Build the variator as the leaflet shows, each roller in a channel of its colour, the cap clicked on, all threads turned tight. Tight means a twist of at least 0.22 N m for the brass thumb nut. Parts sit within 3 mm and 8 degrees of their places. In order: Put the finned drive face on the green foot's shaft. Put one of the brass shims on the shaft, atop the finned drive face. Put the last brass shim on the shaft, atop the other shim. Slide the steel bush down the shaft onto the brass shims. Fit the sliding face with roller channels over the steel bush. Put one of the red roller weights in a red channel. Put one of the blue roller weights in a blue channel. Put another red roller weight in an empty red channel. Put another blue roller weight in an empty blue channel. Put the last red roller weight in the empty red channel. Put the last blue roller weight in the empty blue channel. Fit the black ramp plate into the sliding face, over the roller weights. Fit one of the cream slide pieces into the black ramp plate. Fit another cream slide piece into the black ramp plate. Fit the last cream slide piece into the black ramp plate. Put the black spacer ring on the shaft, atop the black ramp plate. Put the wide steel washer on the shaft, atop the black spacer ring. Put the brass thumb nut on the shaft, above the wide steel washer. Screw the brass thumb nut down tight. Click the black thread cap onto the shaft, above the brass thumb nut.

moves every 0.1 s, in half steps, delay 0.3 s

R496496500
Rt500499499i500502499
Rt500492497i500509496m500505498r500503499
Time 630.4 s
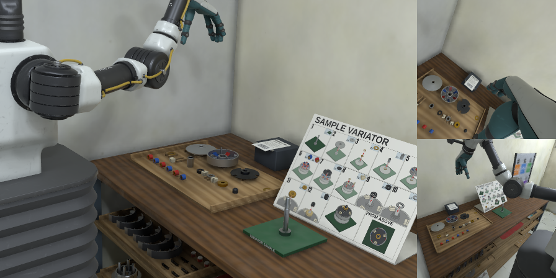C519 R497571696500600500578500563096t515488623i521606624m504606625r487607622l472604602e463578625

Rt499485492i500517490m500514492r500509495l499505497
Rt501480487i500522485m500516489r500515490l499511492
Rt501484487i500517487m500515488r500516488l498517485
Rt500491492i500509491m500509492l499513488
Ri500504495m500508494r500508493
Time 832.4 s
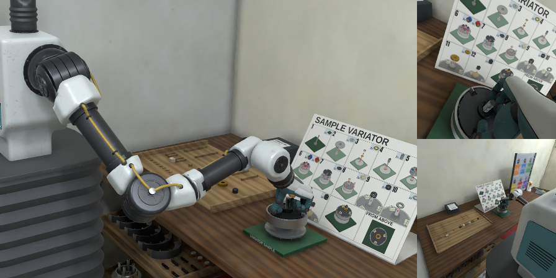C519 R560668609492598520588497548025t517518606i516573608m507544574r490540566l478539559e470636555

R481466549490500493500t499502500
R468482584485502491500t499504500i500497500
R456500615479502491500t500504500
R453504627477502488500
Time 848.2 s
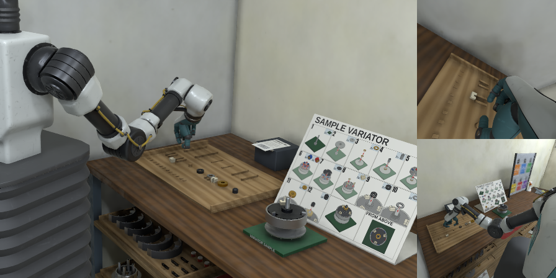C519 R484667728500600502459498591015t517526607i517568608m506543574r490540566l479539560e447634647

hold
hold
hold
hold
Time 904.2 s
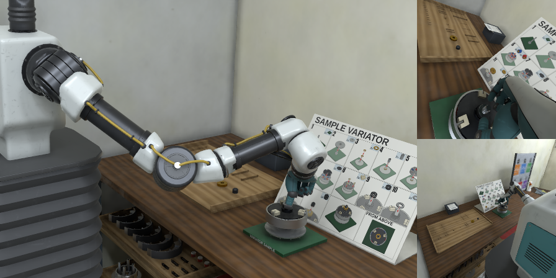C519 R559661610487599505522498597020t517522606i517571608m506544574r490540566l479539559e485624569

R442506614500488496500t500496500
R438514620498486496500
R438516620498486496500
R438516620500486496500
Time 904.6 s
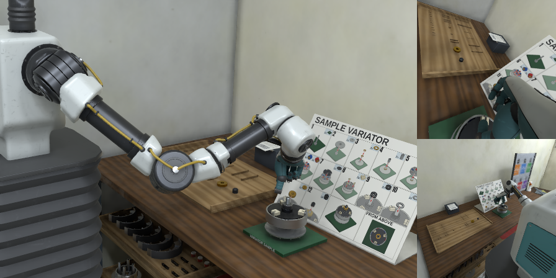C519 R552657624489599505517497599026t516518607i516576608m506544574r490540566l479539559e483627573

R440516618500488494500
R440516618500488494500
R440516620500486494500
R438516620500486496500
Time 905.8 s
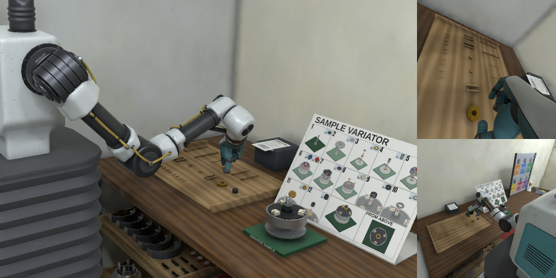C519 R520672688496600502491497600027t517517606i516576608m506544574r490540566l479539559e459638624

hold
hold
R498516500
R500534500
R500546498
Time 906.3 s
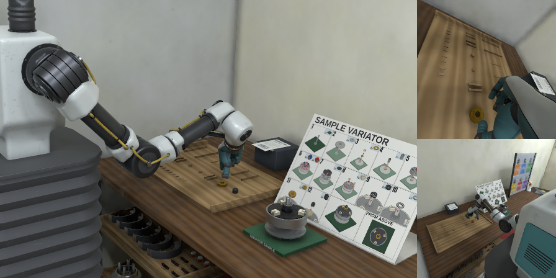C519 R519676689496600503491497600027t517517606i516576608m506544574r490540566l479539559e458638625

R500542500t500505500i501495500
R498530500
R498516500i500495500
Ri500495500
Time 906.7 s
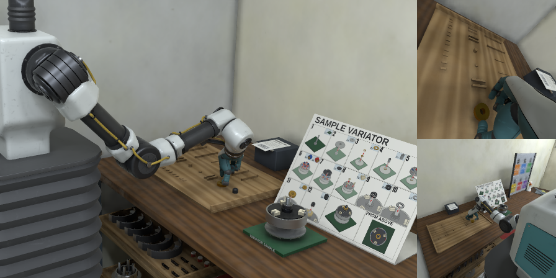C519 R520684689496600502491497600026t516518606i516575608m506544574r490540566l479539559e458639624

Rt500501500i500495500
Rt500501500i501495500
Rt500499500i500499499
Rt500503499i500497498m500500499
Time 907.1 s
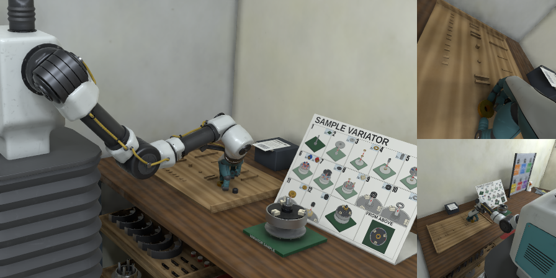C519 R520686689496600503491497600019t517522606i517569608m506544574r490540566l479539559e458639624

Rt500507498i501494497m500500497r500500497l500500498
Rt501509498i502491497l501500497
Rm500500497r500500497
Rt501508498i502490496m500500497r500500497l501501497
Ri501490496m500500497
Rm500500497r500500497l500500498
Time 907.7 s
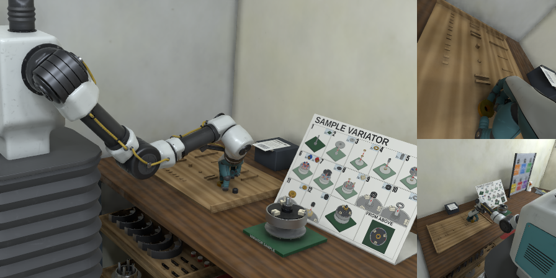C519 R520686689496600502491497600016t517524606i518567607m506544571r491540563l479539557e458639624

Rm500500497r500500497l500500498
hold
Rm500500497r499501498l500501498
hold
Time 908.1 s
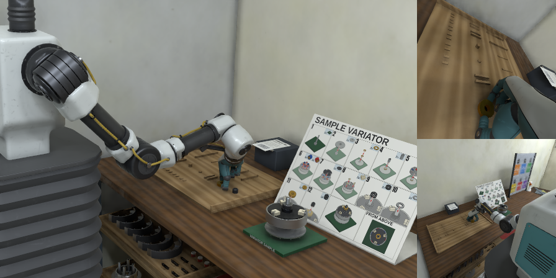C519 R520686689496600502491497600015t517525606i517567608m506544567r491540560l479539554e458639624

R498488498
R501466490m500501498r500501499l500501499
R514446467500498498500
R530436434
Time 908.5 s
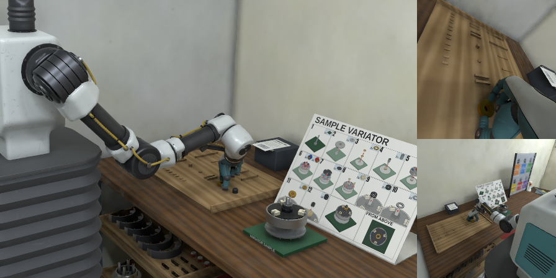C519 R520686688496600502491497600015t517525606i517567608m506544564r490541557l479540552e458639624

R544438405r500502499
R551440391
R556444385500498502500
R556444385
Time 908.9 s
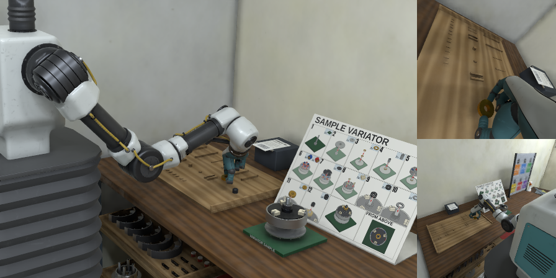C519 R524676680497600503490497600016t518525606i517567608m506545563r490541557l478541551e461640620

R554444385
R552444387
R554444387500498500500
R556444385
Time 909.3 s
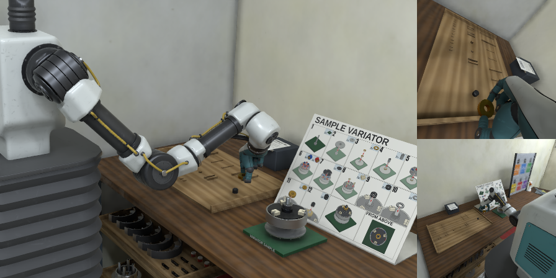C519 R535666658497600503490497599016t518525606i517567608m506545563r490543556l478541551e471638604

R554444385
R554446385
R551450389500498500500
R547464399
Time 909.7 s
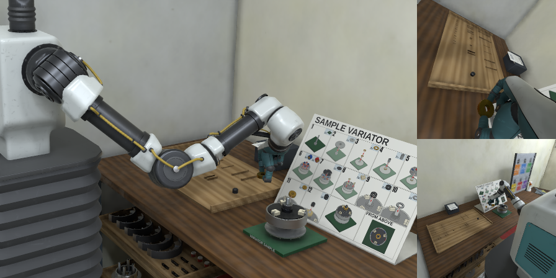C519 R548654632496600503489497599016t518525606i517567608m506545563r490543556l478541551e483628583

R535486422
R519514453498500500500
R505524480
R498516496t499508497l500501500
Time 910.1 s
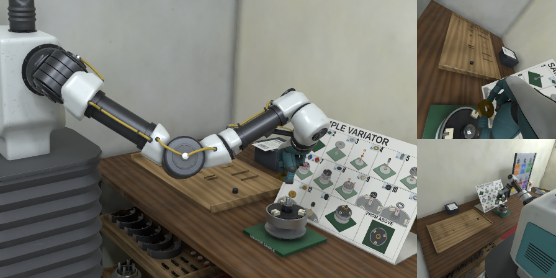C519 R558648614496600503488497599016t518525606i517567608m506545563r490543556l478541551e489619576

hold
R496496500
hold
R496498500
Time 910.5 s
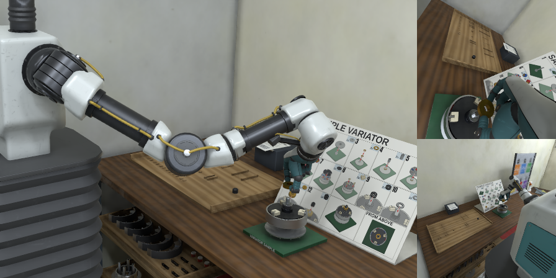C519 R560652610496600502488497599016t517525606i517567608m506545563r490543556l478542551e490617575

R496514500
R496530500
R496534500
R496528502
R496524502
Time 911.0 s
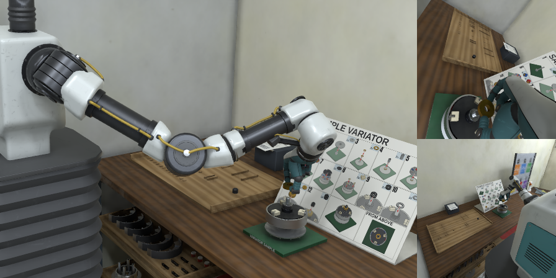C519 R560653609496600502488497599016t517525606i517567608m506545563r490543556l478542551e490617575

R496522500
R496512500
R496502500
R496496502
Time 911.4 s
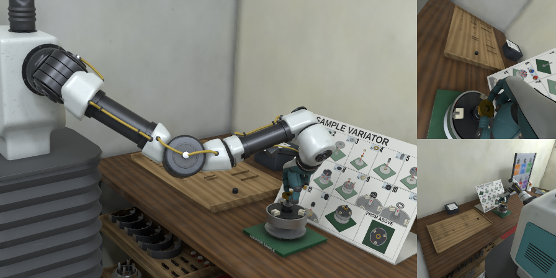C519 R560660610496600502488497599016t517525606i517567608m506545563r490543556l478542551e489619576

hold
hold
R496496500500518496500
R496496500501540492500
R494496498499566492500
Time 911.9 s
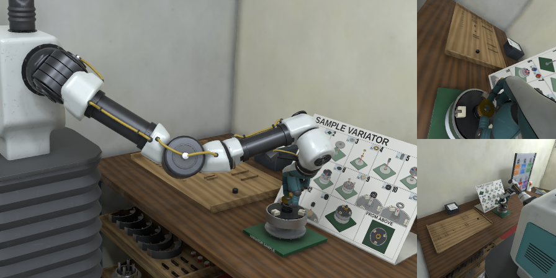C519 R560662609496600502488497599016t517525606i517567608m506545563r490543556l478542551e489619576

R494496498500584496500
R494496500502594498500
R494496500502596500500
R494496500502596500500
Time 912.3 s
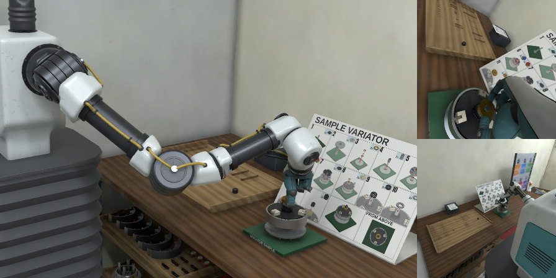C519 R560662609501600502519498598016t515525606i517567608m506545563r490543556l478542551e483625567

R496496500500596498500
R496496502500598498500
R496496502500598498500
R496496502500598500500
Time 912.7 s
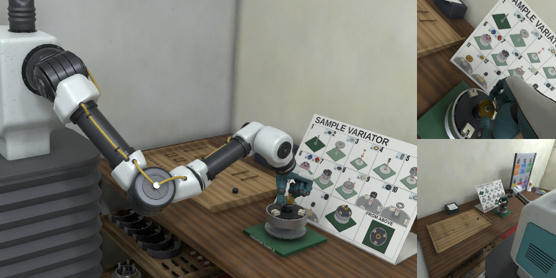C519 R559662608502600502579497561016t515525606i517567608m506545563r490543556l478542551e470636559

R494496502498598500500
R496496502498600500500
R496496502498598500500
R496496504498598500500t503508497i502490497
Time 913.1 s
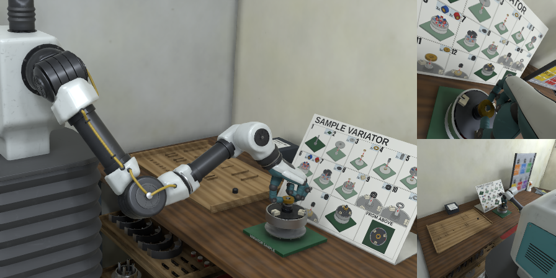C519 R559662608503600501600497508016t515525606i517567608m506545563r490543556l478542551e466643570

R496496504498598500500
R496496504498598502500
R496496504498596502500
R498496504498580502500
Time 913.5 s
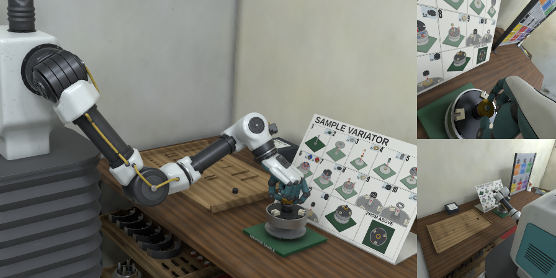C519 R558662608503600499578497438016t516525606i518568608m506545563r490543556l478542551e468643595

R498496504498558500500
R498496502500532500500
R498496502
R498496502500504502500
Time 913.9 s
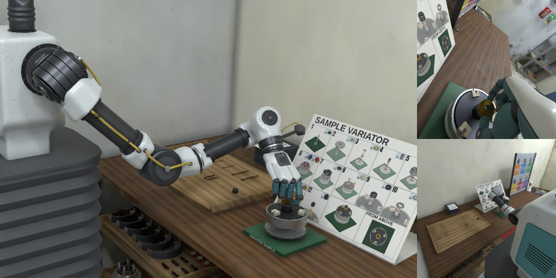C519 R558662608502600498535497406016t516525606i518567608m506545563r490543556l478542551e475634607

hold
hold
Rt501504498i500495498
R500496502t499500500i500499500
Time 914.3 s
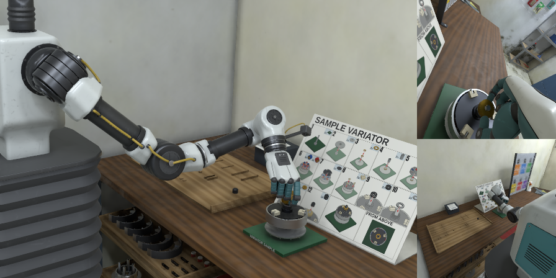C519 R558662609501600498529497404016t516525606i518568608m506545563r490543556l478542551e476633608

Rt500498500i500502500
Rt500495500i500504500
Rt500493501i499506499m500499503r500499502l500499501
Rt500495500m500499507r500497503l501498505
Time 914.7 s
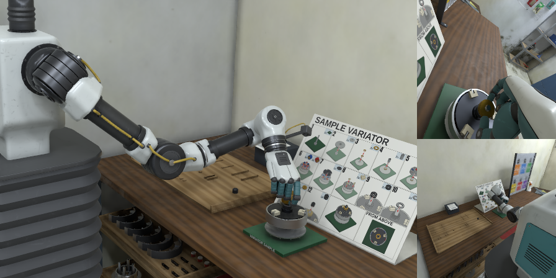C519 R558662609501600498529497404017t515525607i517569609m506545563r490543556l478542551e476633608

Rt501499500i500502500m500499508r500499505l500499503
Rm500500506r500499503l501498505
R496496502500488500500i500499500m500500505r500500502l501499504
R496498500500470500500t500501500r500500502
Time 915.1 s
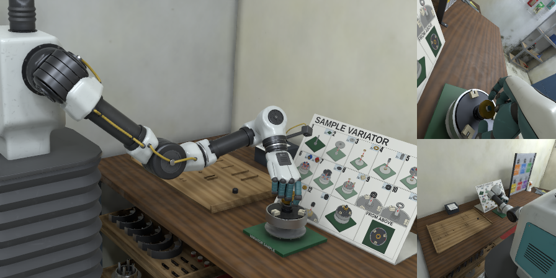C519 R558662609501600498529498404026t516518607i516575608m506543568r490541558l478541554e476632608

R498498500500442500500r500500502l500500502
R498498498500416500500r500500502
R498496498500400498500r500500502l500500501
R498496498500394498500r500500502
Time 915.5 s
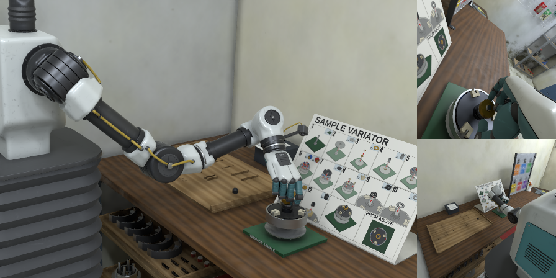C519 R558662609501600498542498409024t517519607i517574608m506543574r490541562l479539558e475634607

R500496500500392498500r500500502
R500496500500392500500
R500496502500392500500
R500494502500392500500
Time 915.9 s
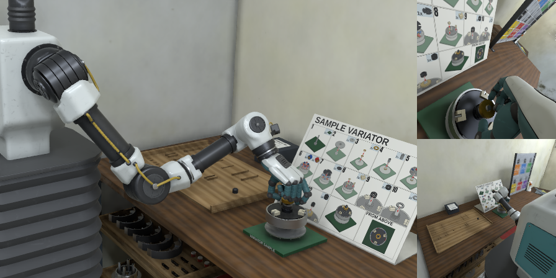C519 R559662608502600499593497464024t516520607i516574608m506543574r490541565l479539559e466645588

R500496502502392500500
R498496502502392500500
R498496502502394500500
R500494502502398500500
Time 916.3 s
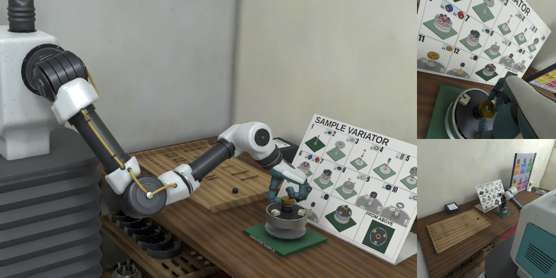C519 R559662609503600499596498527024t516520607i516574608m506543574r490541565l479539559e466643571

R500494502502400502500t501505500i501495500
R500494502502402502500
R500496502502404502500i501495500
R500496504502418500500t500501500i500495500
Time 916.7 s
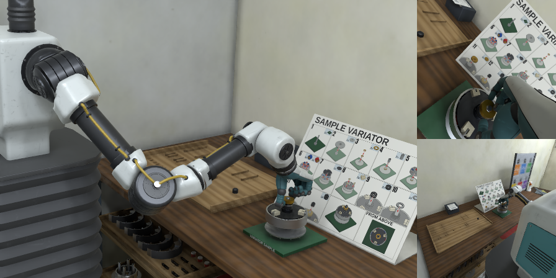C519 R559662609502600501548498588022t517521607i517573608m506543574r490541565l479539559e476631559

R496494504502438500500t499500499i500497499
R494494502500466500500t499504498i500495497m500500497r500500498l500500498
R496494500500492500500t500509497i502492496r500500497l501500497
R496496500500518500500m500500497
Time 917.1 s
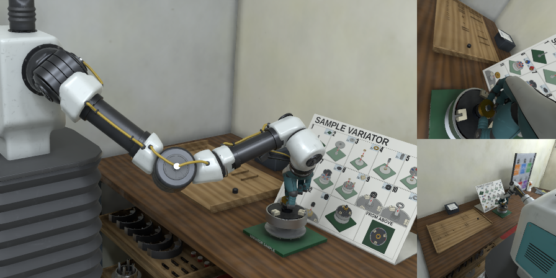C519 R560662609500600503498497600017t518523607i517568608m506543574r490541565l479539559e484624569

R496496500500542500500t500510497i501491497m500500497r500500497l501501497
R496496498498566500500i501491497m500500497r500500497
R496496498500584500500m500500497l500500498
R496496500500594498500m500500497r499500497l500500498
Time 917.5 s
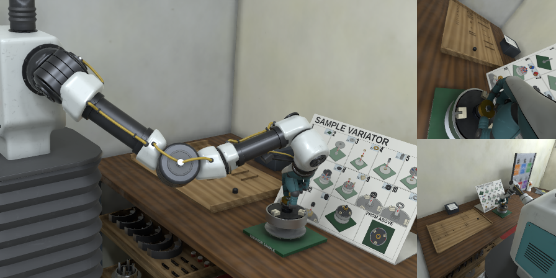C519 R559662609500600503501497600016t516525606i518567607m506543570r490541562l479540556e485624569

R496496500502596498500
R496496500502596500500t502509497m500500497r500501497l500501498
R496496502500598500500
R496496502500598500500
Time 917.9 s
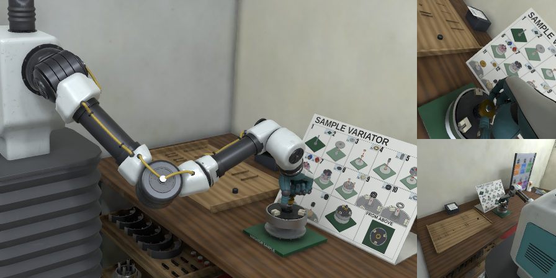C519 R559662609501600502551498586015t516525606i517568608m507544566r490541559l479540554e477630560

R496496502500598498500m500501498r499501499l500501499
R496496502498598500500
R496496502498598500500
R496496502498598502500
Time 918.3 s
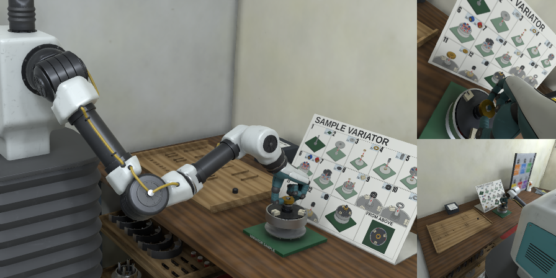C519 R559662609502600502593497537015t516525606i517568608m507544564r490541557l479541552e468639563

R496496502498598500500
R496496502498596502500
R496496502498598502500
R496496504498598502500
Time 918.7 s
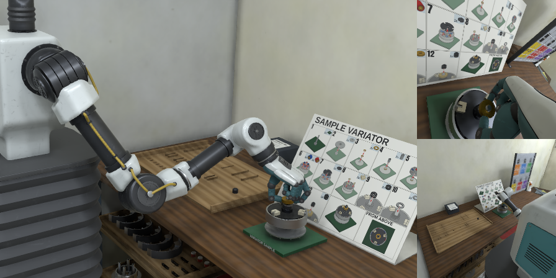C519 R559662608503600501596498473016t517525607i517568608m507545563r490542556l478542551e465645582

R496496504498592502500
R496496504498578502500
R496496502498558502500
R496494502500532502500
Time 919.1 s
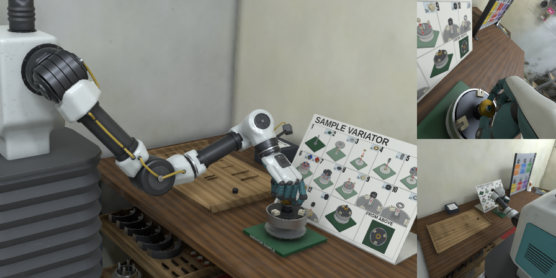C519 R558662609502600499560498420016t517525607i517568608m507545563r490542556l478542551e470641600

hold
hold
hold
hold
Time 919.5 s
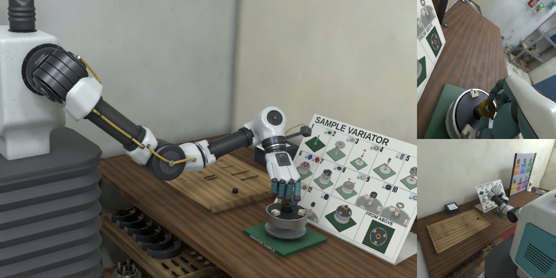C519 R558662609502600498530498404016t516525607i517568608m507545563r490542556l478542551e475633608

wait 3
R498492502t501506498i501493497
R498492502500496500500t500502499i500498499
R498492502500480500500t500499500i500501500
R498494502500458498500t500496501i500503500
R498496500500428498500t499494500i499505499m500500501
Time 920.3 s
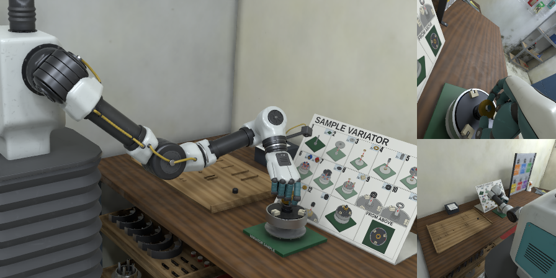C519 R558662609501600498530498405016t517525607i517568608m507545563r490542556l478542551e476632608

R498498498500406500500t499495499m500499505r500499504l500499501
R498498496498396500500t500498499m500499506l501497503
R498496498498392500500i500501500m500500506r500499507l501497504
R498496500500390498500m500500506l501499505
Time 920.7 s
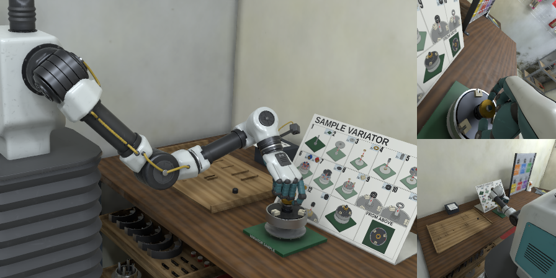C519 R559662609502600499561498421023t516520607i516573608m507544563r490542556l478542551e472638603

R498496502502390498500m500500505r500499505l500500504
R498498502502392500500i500499500r500500502
R500496502500392500500m500500502r500500502l500500502
R500496502500392500500
